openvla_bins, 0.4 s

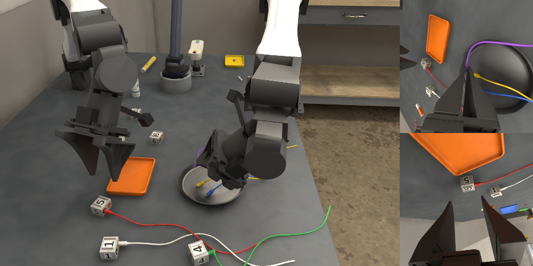R -179 74 592, -20 98 -1, 93 19 -31, 47. L 4 55 634, -64 54 55, 76 51 39, 5. Camera 464, -1 -82 -57

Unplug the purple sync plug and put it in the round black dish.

127 139 114 127 128 129 161 128 128 128 128 128 128 0
